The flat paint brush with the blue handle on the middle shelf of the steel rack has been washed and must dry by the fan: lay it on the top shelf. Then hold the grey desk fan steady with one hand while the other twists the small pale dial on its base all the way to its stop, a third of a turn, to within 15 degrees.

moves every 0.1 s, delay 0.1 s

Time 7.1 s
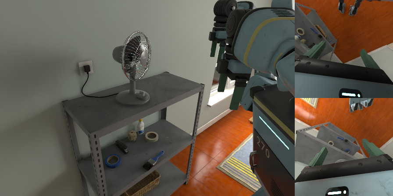C527 R585554456500600500493500400110e652531478 L567564370500600500492500400110e572533297

hold
R498504500500500499500e490510511 L499505500500500499500e485515503
R495513499e475529524 L497514501e464541510
R494522501500500498500e473539524 L492526502500500497500e457557514
R497524502500500499500e487534511 L487535502499500495500e466553510
R503518500500500501500e502524499 L488535501499500495500e478541505
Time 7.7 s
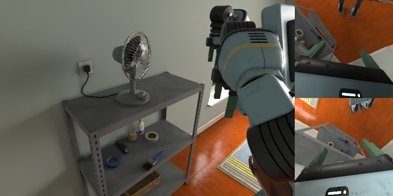C527 R582562456503600500493500400110e644541486 L563573371504600500492500400110e559548300

R508511498500500502500e506518495 L493527499500500496500e486530502
R507502498e506509496 L497512499500500498500
Re503501498
R499500501500500500500
hold
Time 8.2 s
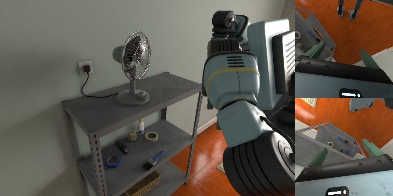C527 R585565456500600500493500400110e645549485 L560582371509600499492500400110e553561302

hold
R499509502500502500500
R498520506500505500500
R498534512499508501500
R497546516499511501500
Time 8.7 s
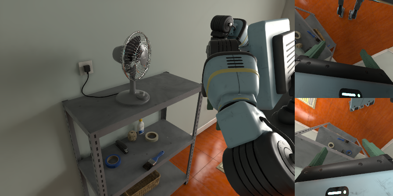C527 R584571457500600500487500401110e646551487 L560582370509600499492500400110e553561302

R496551516499512501500e509526518
R496551516499512501500e513523513
R497551515499512501500e508528515
R496551515499513501500e503533517
R494552514499514501500e501532515
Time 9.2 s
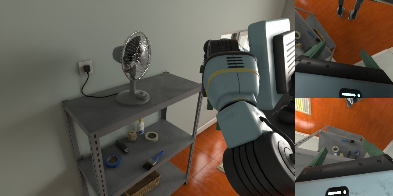C527 R582600466498600498464497407110e650567497 L560582370509600499492500400110e553561302

R493552512500514500500
R493552509500514500500
R492552506500515501500
R490552504499516501500
R489552503499517500500
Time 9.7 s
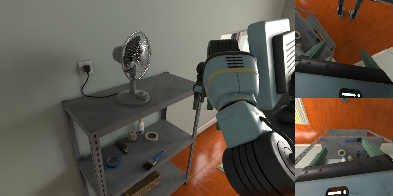C527 R578629472497600498439496421110e651580503 L560582371509600499492500400110e553561302

R488552500499518500500
R487551498500518500500
R486551496500518499500
R485551495499518500500
R485550494499519500500
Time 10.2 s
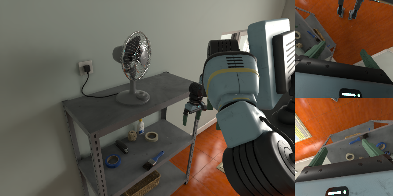C527 R570659472497600498416497446110e641588507 L560582371509600499492500400110e553561302

R484550494500519500500
R484550493500518500500
R484550493500518500500
R483550494500519499500
R483550495500519499500
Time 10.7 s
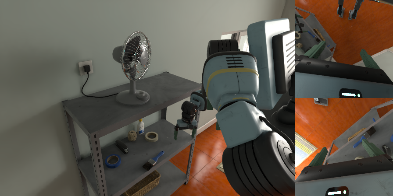C527 R562688468498600499402497480110e628614510 L560582371509600499492500400110e553561302

R482548496500519500500
R480545498500519500496
R476542502500519500500
R473538507500518500493
R470533511500518500500
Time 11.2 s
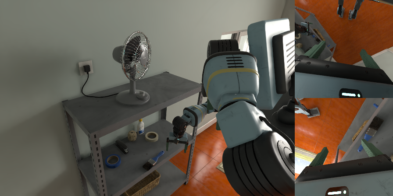C527 R551713468499600499401499517101e620640503 L560582371509600499492500400110e553561302

R466529515500519500494
R462524519501519500500
R460520523501519500493
R459517525501518500500
R461515524501517500500
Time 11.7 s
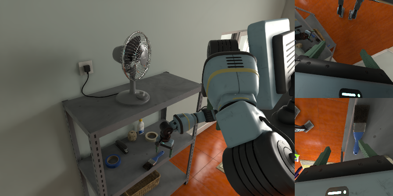C527 R532728477500600499414500550088e608654492 L560582371509600499492500400110e553561302

R471511519500513501500
R482506513500508501500
R491502507 L501500500
R497500502501501500497
R499499501501500500497
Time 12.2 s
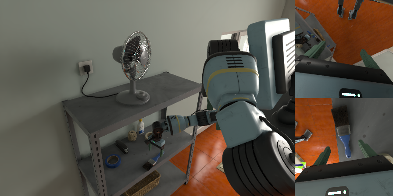C527 R522733483500600500423501564088e595657483 L560582371509600499492500400110e553561302

hold
hold
hold
R495509497
R489520494500501501500
R486529491
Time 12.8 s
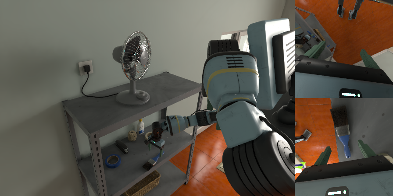C527 R521735483500600500423500564085e594657482 L561582371509600499492500400110e553561302

R487532493500501500500
R492526495
R497516497
R499507499
hold
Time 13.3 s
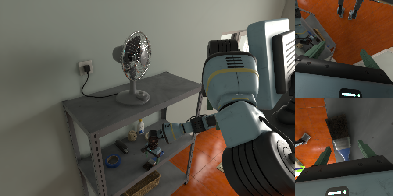C527 R516749479500600500424501565085e585661471 L560582371509600499492500400110e553561302

hold
R500500500500500500460
R500500500500500500460
R500500500500500500460
R500500500500500500460
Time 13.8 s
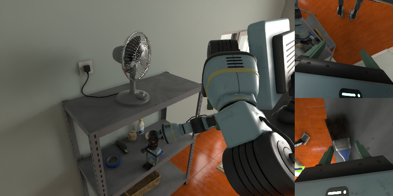C527 R516749479500600500424500565059e585661470 L560582371509600499492500400110e553561302

R500500500500500500460
R500501500500500500462
hold
hold
R500501500
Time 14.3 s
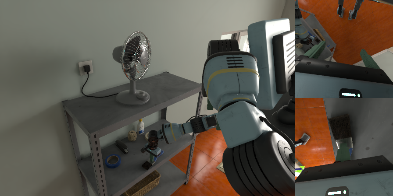C527 R516749479500600500424500565000e585661470 L560582371509600499492500400110e553561302

R500498500
R500494500
R501487500
R501482500
R501484500
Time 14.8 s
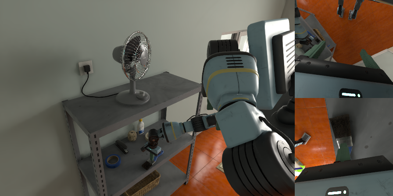C527 R516745479500600500424500565000e586660473 L560582371509600499492500400110e553561302

R500488500
R500494499
hold
hold
R500500501500500500540
R500500500500500500540
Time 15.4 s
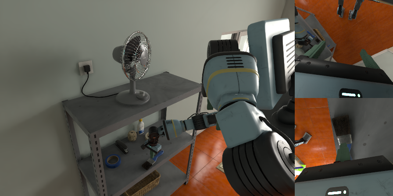C527 R516741479500600500424500565000e588659476 L560582371509600499492500400110e553561302

R500500500500500500540
R500500500500500500540
R500500500500500500540
R500500500500500500540
R500500500500500500527
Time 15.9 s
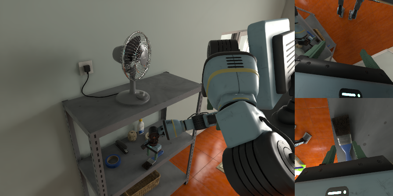C527 R516741479500600500424500565059e588659476 L560582371509600499492500400110e553561302

hold
R500501501
R499507502500501500500
R498514503500502500500
R498521503500502500500
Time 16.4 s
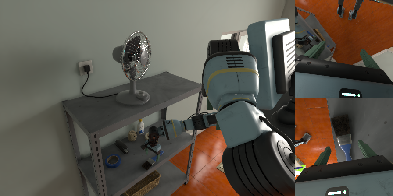C527 R516742480500600500425500566086e587659475 L560582371509600499492500400110e553561302

R499524503
R500519502
R499511501
R500505500
hold
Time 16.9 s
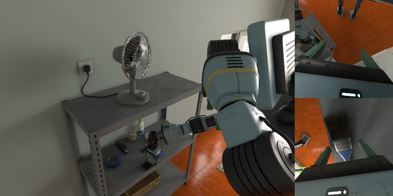C527 R516752481500600499426501567086e582660468 L560582371509600499492500400110e553561302

hold
hold
R500500500500500500460
R500500500500500500460
R500500500500500500460
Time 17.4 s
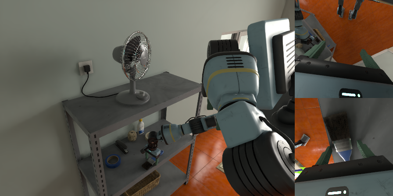C527 R516752481500600500426500567072e582661468 L560582371509600499492500400110e553561302

R500500500500500500460
R500500500500500500460
R500500500500500500490
R500498500500500500490
R500495500500500500490
R500490500
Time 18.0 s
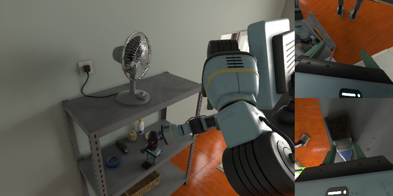C527 R516752481500600500426500567050e582661468 L560582371509600499492500400110e553561302

R501484500
R501482500
R501485499
R501491499
hold
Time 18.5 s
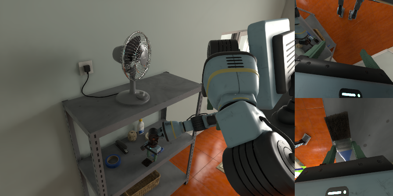C527 R516744481500600500426500567050e586659474 L560582371509600499492500400110e553561302

hold
hold
R499500500
hold
hold
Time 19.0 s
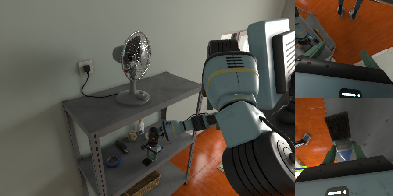C527 R516744481500600500426500567050e587659474 L560582371509600499492500400110e553561302

R506498493
R513495484
R523492473e526508513
R530488464
R534480465499501500500
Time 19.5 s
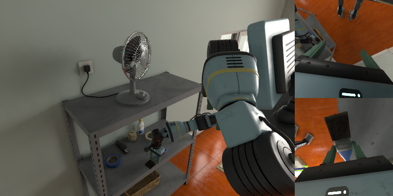C527 R523741472500600501426499567050e594661478 L560582371509600499492500400110e553561302

R534472471499501499500
R532464481500501499500
R528457491500502499500
R524453501500503499500
R522452507501503499500
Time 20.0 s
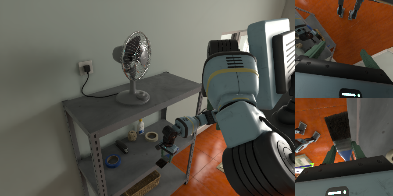C527 R539721461499600502428498569050e608657490 L560582371509600499492500400110e553561302

R520451509
R519451511501502499500
R518450512501503500500
R517450512501503500500
R517451512500503499500
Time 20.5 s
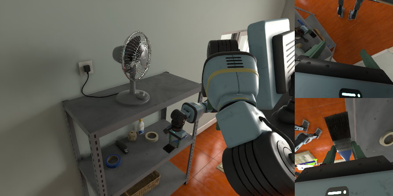C527 R549694466498600504431496572050e616642501 L560582371509600499492500400110e553561302

R517450512500503499500
R517450512501503499500
R517450513501503499500
R516450513500503500500
R516449513499503500500
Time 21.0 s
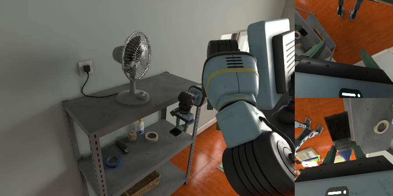C527 R559666473499600505435495576050e624621509 L560582371509600499492500400110e553561302

R515449513499503499500
R515450513499503499500
R514450513499504500500
R514450513499504500500
R512451516499504499500
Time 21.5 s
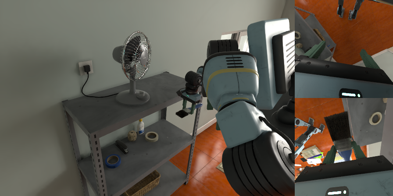C527 R567638479499600504439496580050e636594509 L560582371509600499492500400110e553561302

R509453522499504499500e517472491
R502459531499504500500e514467488
R495467538499505500500e507467488
R486478544499505500500e494478493
R479489548500505500500e484490498
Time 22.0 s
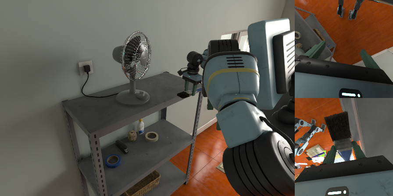C527 R568615495499600501446499584050e644577504 L561582370509600499492500400110e553561302

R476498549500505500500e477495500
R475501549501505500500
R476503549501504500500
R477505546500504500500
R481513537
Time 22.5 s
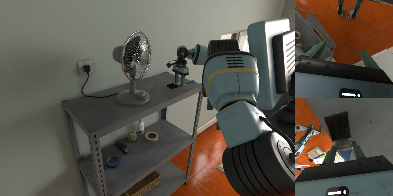C527 R556615521500600499453501588050e631572503 L560582371509600499492500400110e553561302

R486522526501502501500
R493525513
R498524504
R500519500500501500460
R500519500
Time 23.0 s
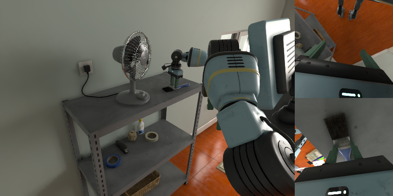C527 R551623530499600500456499590039e623574503 L561582370509600499492500400110e553561302

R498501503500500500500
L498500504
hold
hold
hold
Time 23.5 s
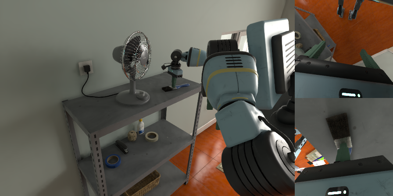C527 R550622531499600500456500590000e623574503 L560582371509600499492500400110e553561302

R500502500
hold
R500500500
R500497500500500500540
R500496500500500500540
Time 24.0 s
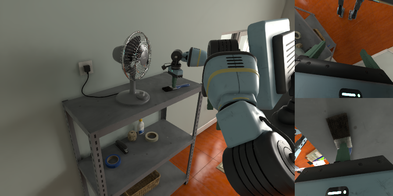C527 R550622531499600500456500590000e623574503 L560582371509600499492500400110e553561302

R500497500500500500540
R500499500500500500540
R500500500500500500540
R500501500500500500533
hold
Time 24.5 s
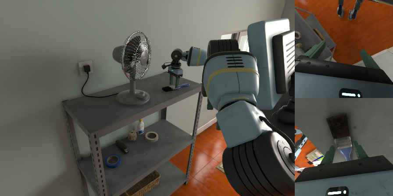C527 R550621531499600500456500590065e623573502 L560582371509600499492500400110e553561302

hold
hold
R500504500
R501509500500500499500
R501512501
R501512501
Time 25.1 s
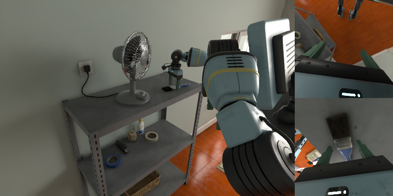C527 R550623531499600500456500590076e623574503 L561582371509600499492500400110e553561302

R501508500
R500503500500501500500
hold
hold
R500502500500500500460
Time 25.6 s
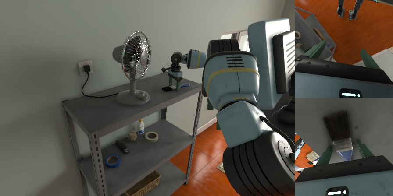C527 R551626531500600500457500590076e623575503 L561582371509600499492500400110e553561302

R500502500500500500460
R499501500501500500460
R499501501501500500460
R499502501500500500490
R499502501500500500490
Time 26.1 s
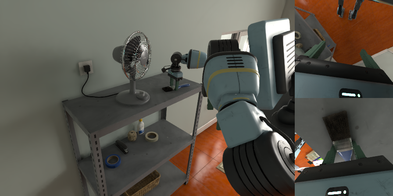C527 R551626531500600500456500590050e623575503 L561582371509600499492500400110e553561302

R499500501500500500490
R500494501
R500487501
R500481500
R500483499501500500500
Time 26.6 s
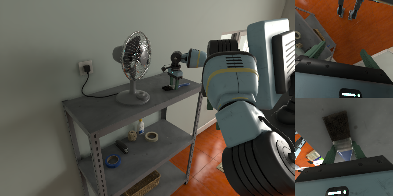C527 R550624531500600500456500590050e622574503 L560582371509600499492500400110e553561302

R500491499
R500497500
hold
hold
R500504500
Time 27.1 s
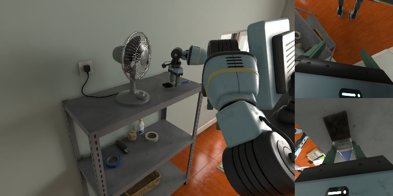C527 R551619531500600500456500590050e622572502 L560582371509600499492500400110e553561302

R500509500
R500514500
R500515500
R500513500
R500508500
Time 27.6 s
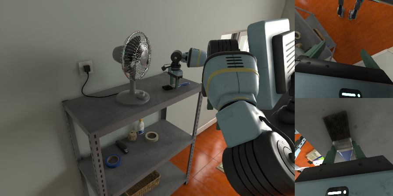C527 R551625531500600500456500590050e623574503 L560582371509600499492500400110e553561302

hold
hold
hold
R500502499500500500525
hold
R500502499
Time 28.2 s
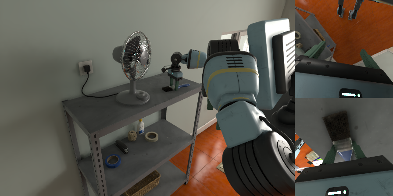C527 R551626531500600501456499590051e623575503 L560582371509600499492500400110e553561302

hold
hold
hold
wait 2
R501493499 L498499503502498499500
R500484499500501501500 L496499507504496497500e502497497
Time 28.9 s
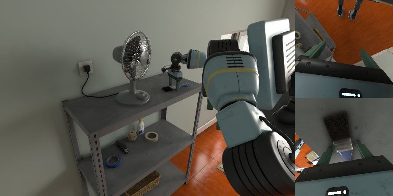C527 R551626531500600500456500590075e623575503 L560582371509600500493500400110e553561302

R495473496500503504500 L493498511507493494500e503495495
R492470492500505508500 L490497515510490492500e499501496
R488478489500508511500 L488496518511489491500
R485489487500510514500 L489496520511489491500
R485494486500510515500 L489496520511489491500
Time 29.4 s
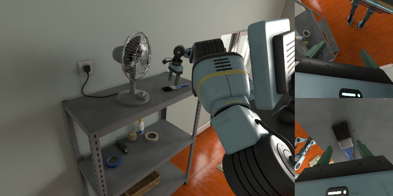C527 R546614527487599501466494594075e625572502 L556581379521596518510516402110e552562300

R485494486500510515500 L489496519511489491500
R485493485500510515500 L488496519512489491500
R485494485500510515500e513516506 L487496519512488492500
R485493486500510515500 L487495519511488491500
R485493486500510515500 L488494519511489491500
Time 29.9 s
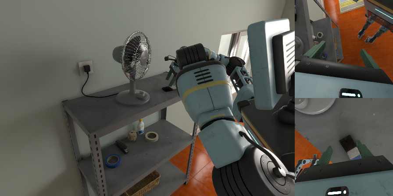C527 R538610519460591508488487598075e634578505 L549578389530585543535532412110e549568300

R486493486500510515500 L488495519512489491500
R486493486499510515500 L487495518512489491500
R484492486499509516500 L487495518511489491500
R483492485500508516497 L486494519511489492500
R481493484500507516500 L486495519511489492500
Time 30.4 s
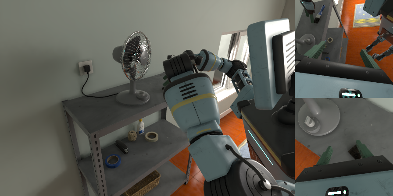C527 R529606512437576518511487598075e639583506 L542575400532568566559541430110e546575299

R479494483500505517497 L486495518512489491500
R477495482499502518500 L486494518512488491500
R476494481499500519497 L486494518511488491500
R475494480500498519500 L486494518511489491500
R474494480500497518496e486526506 L486494517512489491500
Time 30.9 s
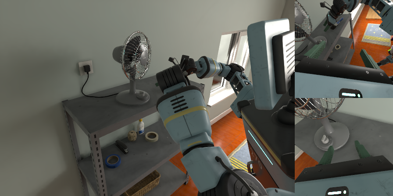C527 R517603502417551522521492597066e637589508 L534572410525546585579541454110e543581299

R475495481500497517500e484518503 L486494517511489491500
R476496482500498517497e487500500 L485495516511489492500
R477496483500498517500e488492499 L485495516511489492500
R479495482500497516500e485491498 L485494516511489491500
R484497486500498512500 L485494516512489491500
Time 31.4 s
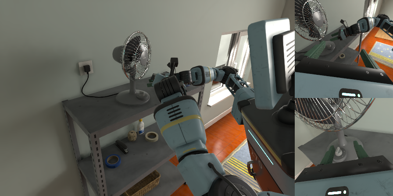C527 R504600493404521519519498598059e630593509 L526569419512524596592534481110e542586299

R490498491500498508500 L485494516512489491500
R495499496 L485494516511489491500
L485494516511489491500
L485494515511489492500
L484495515511488492500
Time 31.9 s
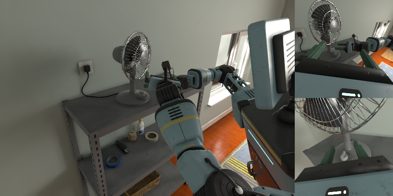C527 R499599489402511517517500599059e625591508 L517566429493502600598518507110e542586302

R500500500 L485495514511489491500
L486495512510490492500
L488496509508492494500
L492497505505494496500
L495499502
